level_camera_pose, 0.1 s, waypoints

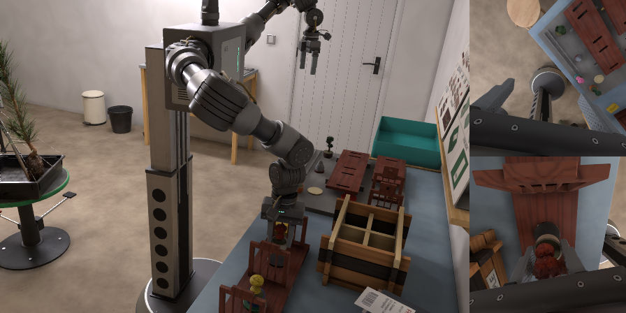R 151 638 888, 0 100 0, -97 0 23, 43. L 324 307 1663, 0 100 0, 21 0 -98, 110. Base. Camera 732, 2 40 92, 100 -4 0
R538659472500600500403500523043 L581577666500600500521500402110 B500500500

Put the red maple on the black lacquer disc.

R538661471500600500403500524033 B500500499
